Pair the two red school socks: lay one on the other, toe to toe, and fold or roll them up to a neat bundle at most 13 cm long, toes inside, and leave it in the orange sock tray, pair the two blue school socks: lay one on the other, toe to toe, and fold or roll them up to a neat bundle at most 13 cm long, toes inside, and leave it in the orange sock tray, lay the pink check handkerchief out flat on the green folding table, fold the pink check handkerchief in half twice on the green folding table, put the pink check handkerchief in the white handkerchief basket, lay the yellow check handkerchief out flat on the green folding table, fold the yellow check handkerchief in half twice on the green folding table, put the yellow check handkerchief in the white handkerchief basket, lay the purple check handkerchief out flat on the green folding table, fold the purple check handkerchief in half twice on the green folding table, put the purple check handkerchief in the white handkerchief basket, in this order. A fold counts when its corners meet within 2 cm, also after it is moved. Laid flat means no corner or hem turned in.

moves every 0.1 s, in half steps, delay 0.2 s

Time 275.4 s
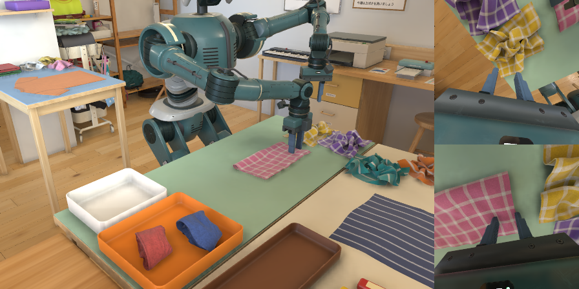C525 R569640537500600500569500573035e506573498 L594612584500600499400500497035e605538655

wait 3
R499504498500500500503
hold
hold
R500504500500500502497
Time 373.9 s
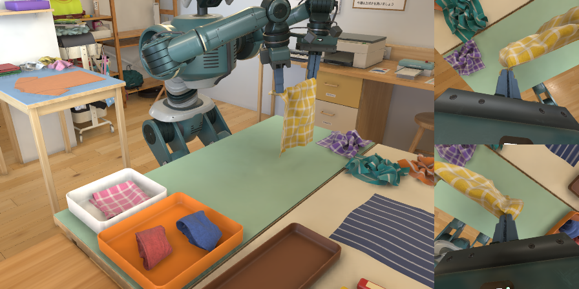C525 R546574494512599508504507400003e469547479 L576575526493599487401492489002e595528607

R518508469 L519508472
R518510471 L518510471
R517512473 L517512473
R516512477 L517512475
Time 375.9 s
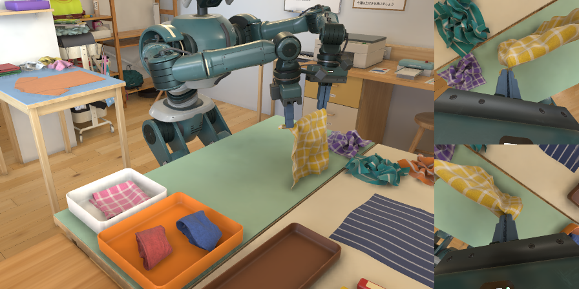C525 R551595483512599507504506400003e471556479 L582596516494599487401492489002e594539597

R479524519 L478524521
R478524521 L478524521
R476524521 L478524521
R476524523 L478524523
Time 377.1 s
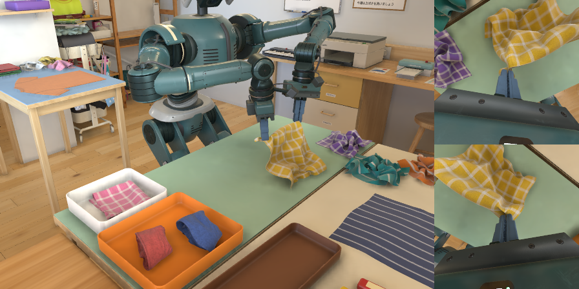C525 R537611496512599507504507400003e458564477 L568611529494599487401492489002e599541604

R476524523 L476524523
R476524523 L476524523
R476524523 L476524523
R476524523 L476524523
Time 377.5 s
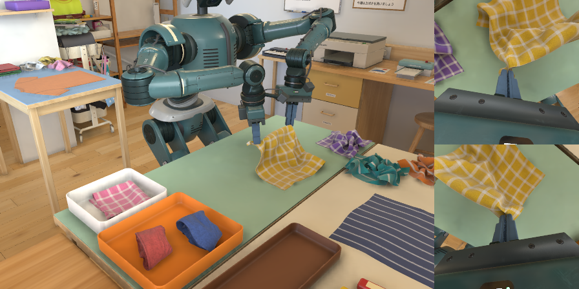C525 R531617502512599507504507400003e453566477 L562617534494599487401492489002e600543605

R476526523 L476524523
R476526523 L475526525e499500498
R473526524 L475528527
R473528526 L473528526
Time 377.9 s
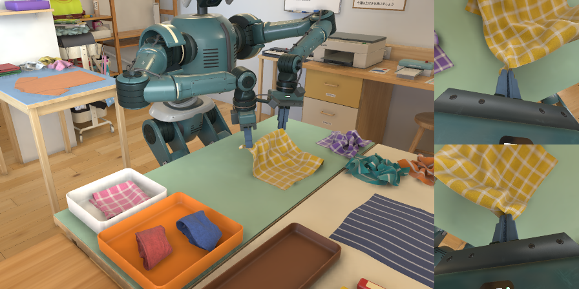C525 R526622506512599507504507400003e449568477 L557622539494599487401492489002e600544605

R473530526 L473528526
R471530526 L473530526
R471528526 L473530526
R473526526 L473526524
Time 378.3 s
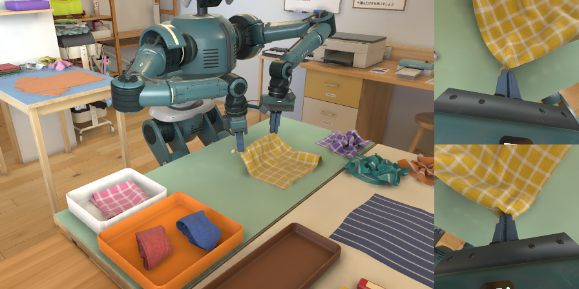C525 R521628511512599507504507400003e445571478 L552628544494599487401492489002e600545604

R475524525 L475524525
R478522521 L478522521
R481518518 L481516518
R483514516 L483514516e494502490
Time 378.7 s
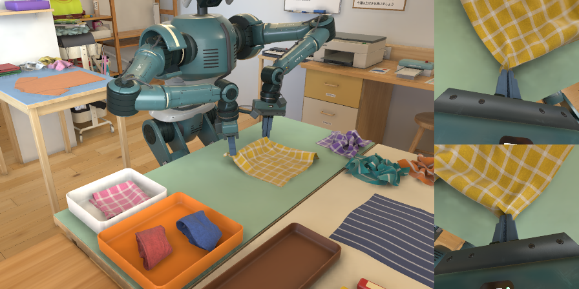C525 R514634517512599507504507400003e442573479 L546634550494599487401493489002e600548602

R486512513 L484514515
R487510511 L487510511
R489508510 L489508512
R492506508 L492506508
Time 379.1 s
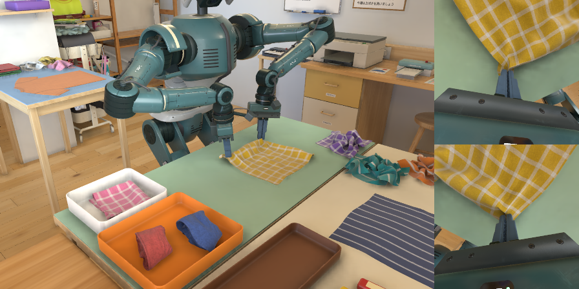C525 R511637521512599507504507400003e440575479 L542638553494599487401492489002e599550601

R492506506 L494506507
R493506504 L497504505
R495504505 L497504505
L497502503
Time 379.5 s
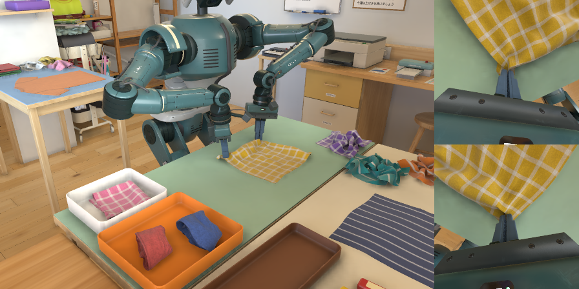C525 R509639522512599507504507400003e439575480 L540639555494599487401492489002e599551600

hold
hold
R500502500497500503500 L500502500505502497500
R500504500494500509500 L500504500509504496500
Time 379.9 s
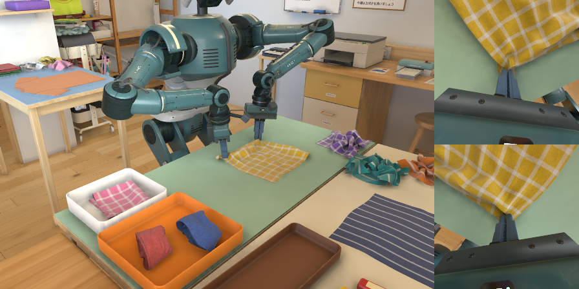C525 R509639523512599507504507400003e438576480 L540639556494599487401492489002e599551600

R498506500493500511500 L500506500512504495500
R498506501493500513500 L500508502512504493500
R498506501493500513500 L500508502512504493500
R498506500495500511500 L500506502510504494500
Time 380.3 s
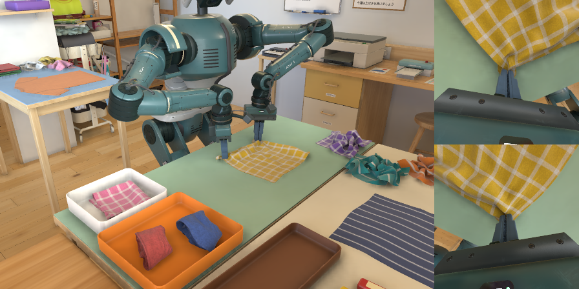C525 R509640523506600503503503400003e442577479 L540640556497600494400496491002e597551597

R498506500
hold
L500504502502500500500
hold
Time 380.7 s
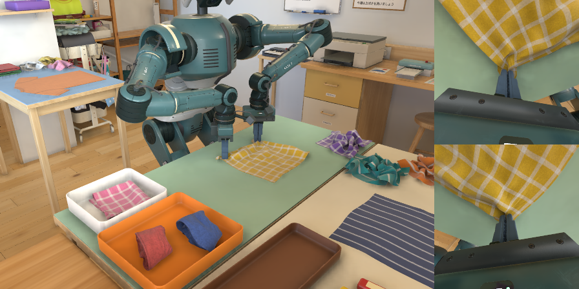C525 R508640523500600500503500400003e448578479 L539641556500600499400500493002e594551593

hold
hold
L501502502
hold
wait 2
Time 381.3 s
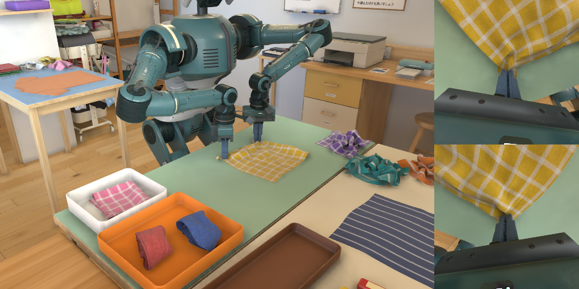C525 R508640523500600500503500400003e448578479 L539641556500600500400500493002e594551593

R494504500500500502505 L499502504500500500510
R492504500500500502508 L500502506500500500509
R492502500500500500500 L500502508
R492502500500500500505 L500502506500500500505
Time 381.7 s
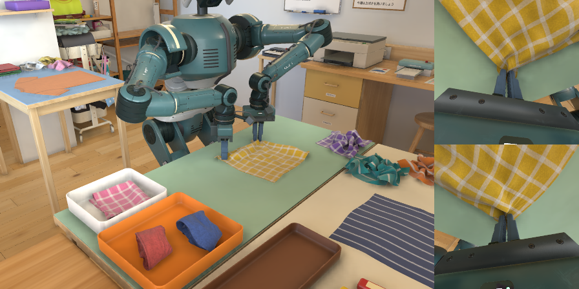C525 R508641523500600500503500400005e447578479 L539641556500600500400500493006e595551593

R492502500 L500502506
R492502500500500500506 L500502508500500500507
R492502500 L500502508
R492502500500500500505 L500502508500500500506
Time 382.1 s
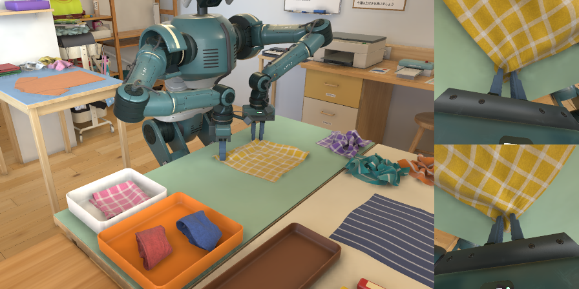C525 R506640523500600500503500400020e446578479 L539641558500600499400500493020e595551594

R492502500 L500502508
R494502500502500500505 L500502506502500500506
R491502502 L500502506
R492502500500500500506 L500502508500500500505
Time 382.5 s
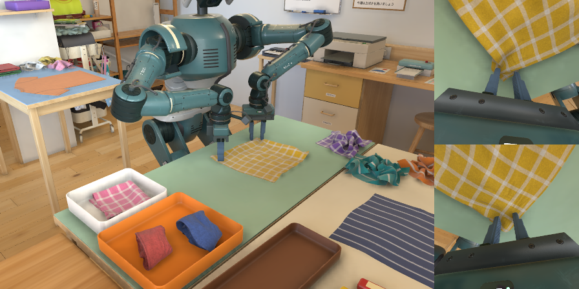C525 R505641523500600499503499400027e444577479 L539641559500600499400500494028e595551594

R492502500 L500502508
R492502500 L500502506
L501502504
hold
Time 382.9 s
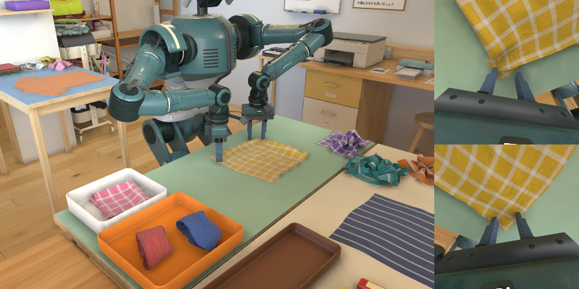C525 R503640523500600500504500400037e443577479 L539641561500600499400500494038e596551595

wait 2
L500494502
L499488504
L499482504500498500497
L499482504500498500493e499482504
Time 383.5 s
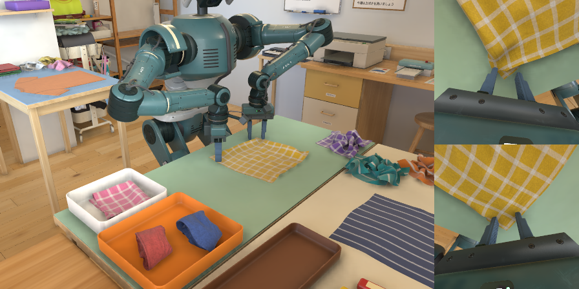C525 R503641523500600500503500400037e442577479 L539641561500600500400500494038e596550595

L500488502494500499500
L502494500488500499492
L501500502480498499500
L501502502476496498493
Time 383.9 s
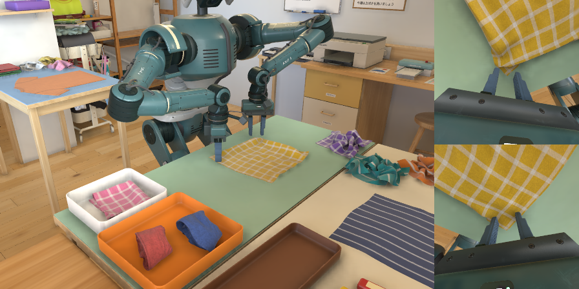C525 R503641523500600500503500400037e442577479 L539637562501600498400501493032e596547596

L500502502474496498500
L502500500474496498493
L502502500474496498500
L500502500474498498500
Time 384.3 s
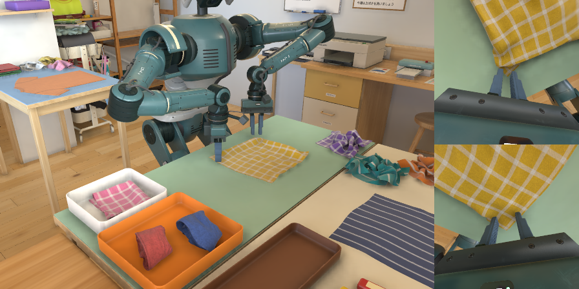C525 R503641523500600500503500400037e442577479 L539637563502598481400501491017e598548600

L500504498478498498500
L501504496484498500500
L501508494492498500500
L500512494498500500503
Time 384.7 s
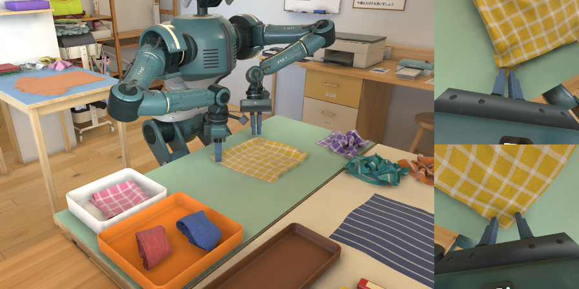C525 R503641523500600500503500400037e442577479 L539637563504593465401501489009e601553603

L500514492500500500503
L500510492500500500495
L501506496
Le497494495
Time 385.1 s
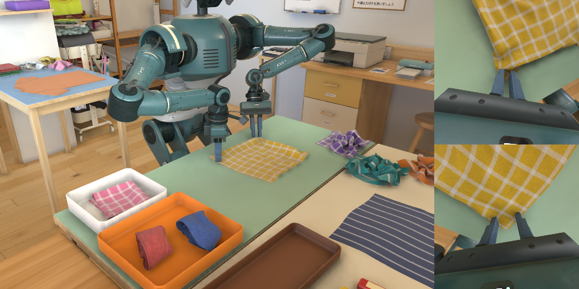C525 R503641523500600500503500400037e442577479 L539640561505591460401500488012e601557603

hold
L500502500500500500500
hold
hold
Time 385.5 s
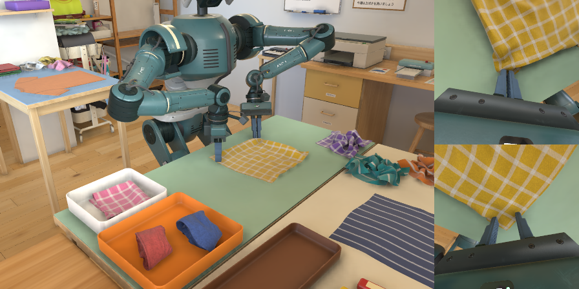C525 R503641523500600500503500400037e442577479 L540640561505591459401500488004e601556602

L500502502502500500500
L499504506506500501500
L498504510508500500500
L495504513510500501500
L495504513512500501500
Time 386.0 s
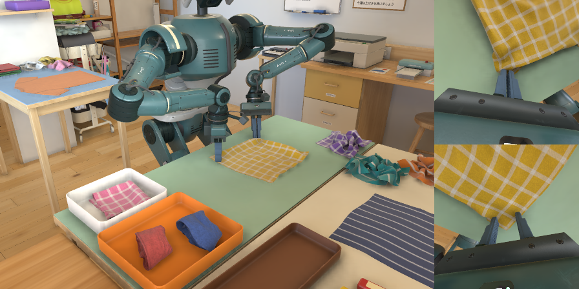C525 R503641523500600500503500400037e442577479 L539640561505591460401500488004e601556602

L495504513512500501500
L494504515512500501500
L494504515512500501500
L494504515512500501500
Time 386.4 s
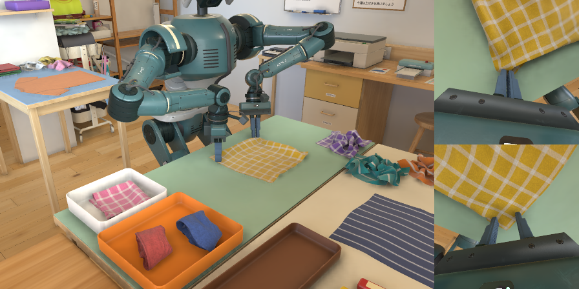C525 R503641523500600500503500400037e442577479 L538640563504594467401500488004e600554601

L495502513512500501500
L497502514512500503500
L495504513512500503500
L495502511510500501500
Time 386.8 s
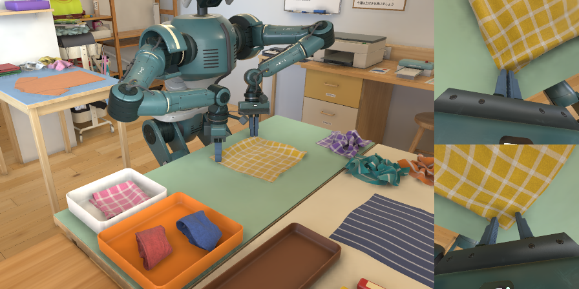C525 R503641523500600500503500400037e442577479 L537640566504597475401501488004e599553599

L496502509508500500500
hold
hold
hold
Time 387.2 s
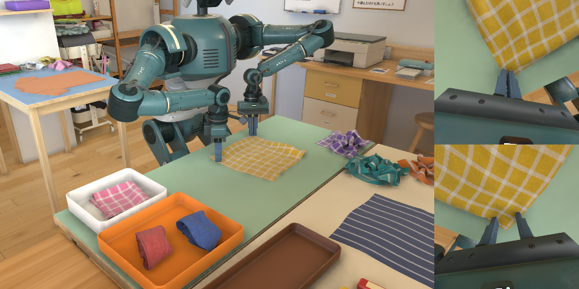C525 R503641523500600500503500400037e442577479 L536641568503598482401500488004e598552598

L502490500
L504480501
L504474501500502500500
L504474499500504500500
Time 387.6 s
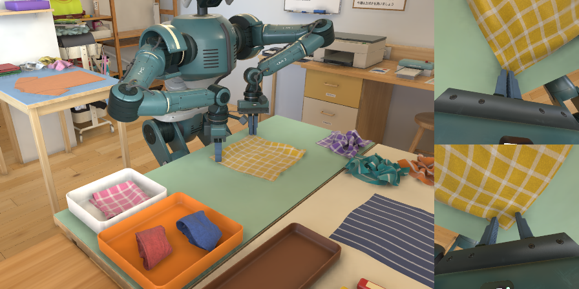C525 R503641523500600500503500400037e442577479 L536639569502598482401500488004e598551599

L507478496502510500500
L512482493504518501500e500470515
L517484488504522501500e502468517
L522486485502524500500
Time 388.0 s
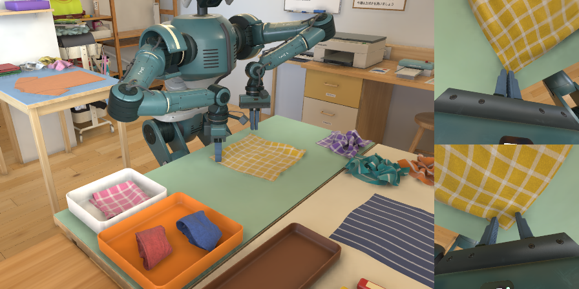C525 R503641523500600500503500400037e442577479 L537635569502599483400500492004e599547601

L527486482502526499500
L530488479504528499500
L531490475504526501500
L534490473502526500500
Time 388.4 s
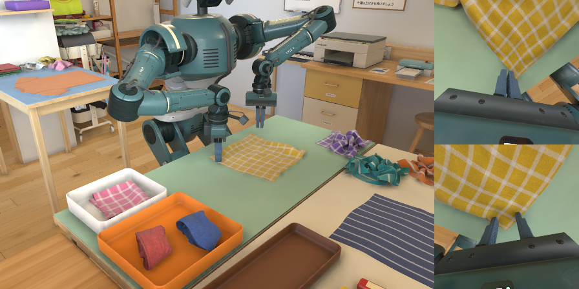C525 R503641523500600500503500400037e442577479 L543631565499599486401500513004e600541606

L534492471502528500500
L535494470504528499500
L534496471504526499500
L532496471502526500500
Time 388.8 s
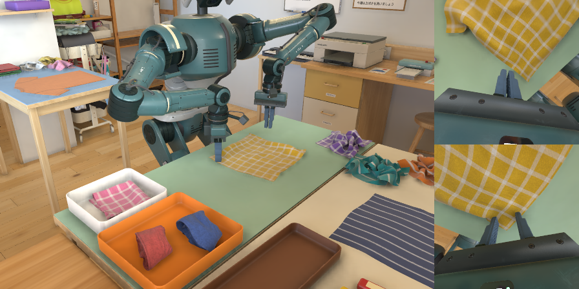C525 R503641523500600500503500400037e442577479 L550629559495599489405499532004e601539610

L532498471502526500500e500502500
L530500472502526500500
L527500474500528500500
L527502474498528501500
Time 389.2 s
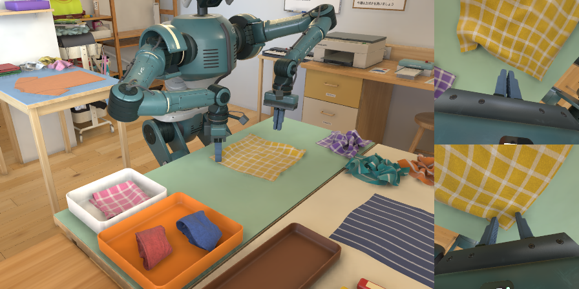C525 R503641523500600500503500400037e442577479 L557628553494600493413498550004e602540610

L526504471495526503500
L526508471495526503500
L526508471496526501500
L525510473496526501500
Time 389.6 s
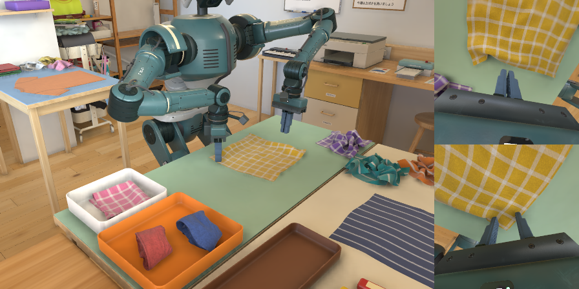C525 R503641523500600500503500400037e442577479 L563629547491599493425498566004e602543610

L524512471495526503500e500516492
L523514473497526503500
L521512474498524501500
L518512476496522501500
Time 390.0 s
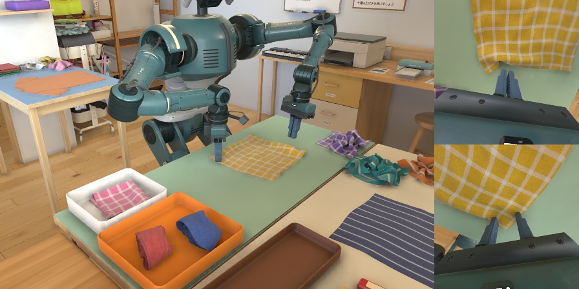C525 R503641523500600500503500400037e442577479 L569631541487599492440499580004e603547609

L516512477496518501500
L515512483498514501500
L512510486498512501500
L509506488500510500500
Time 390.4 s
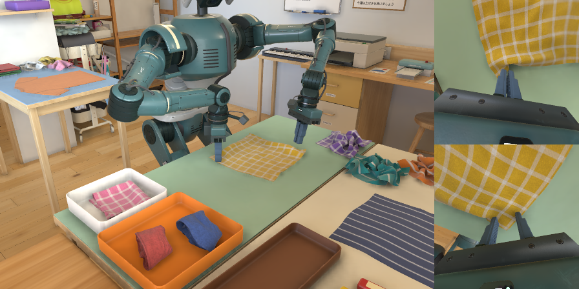C525 R503641523500600500503500400037e442577479 L572633537485599492452500588004e603551607

hold
hold
L500502500
hold
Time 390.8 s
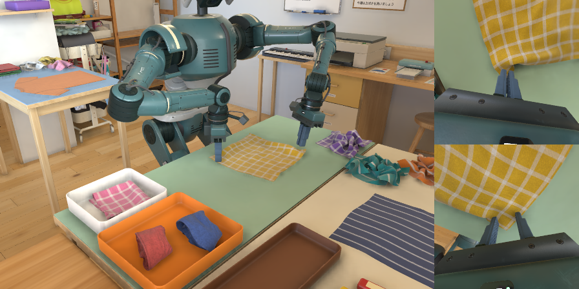C525 R503641523500600500503500400037e442577479 L574635534484599493458500591004e602554605

hold
hold
L500504500
L502510500
L502514500
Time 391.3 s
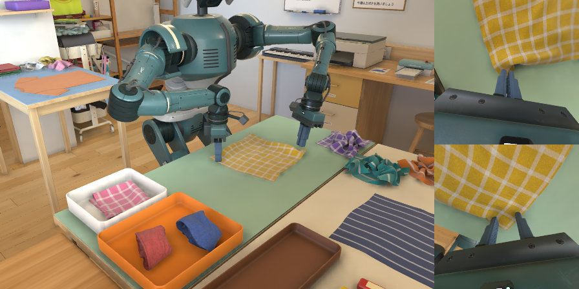C525 R503641523500600500503500400037e442577479 L574635534484599493458500591004e602554605

L502516500
L502516500
L504516501
L504514501
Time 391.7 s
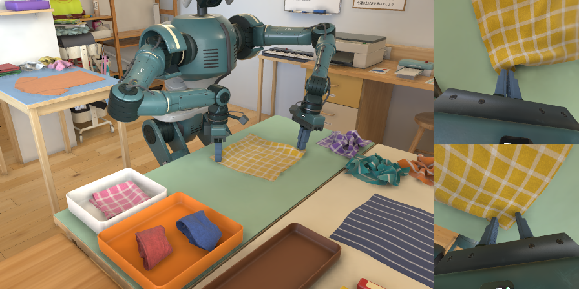C525 R503641523500600500503500400037e442577479 L575638535484599493458500591004e602555605

L502512500
hold
hold
hold
